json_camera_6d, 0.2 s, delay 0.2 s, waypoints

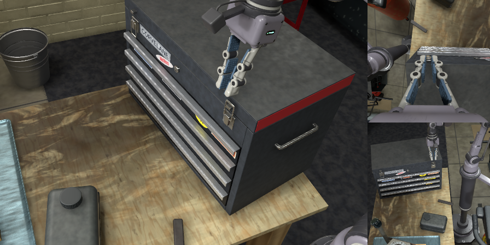R 78 -69 694, -23 74 63, -56 -63 53, 11. Camera 821, 7 -68 -73
{"arm": {"position": [0.078, -0.069, 0.694], "rotation": [-0.794, 0.229, -0.563, -0.561, -0.632, 0.534], "gripper": 0.011}}

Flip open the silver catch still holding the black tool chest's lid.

{"arm": {"position": [0.087, -0.051, 0.722], "rotation": [-0.754, 0.128, -0.645, -0.563, -0.633, 0.532], "gripper": 0.011}}
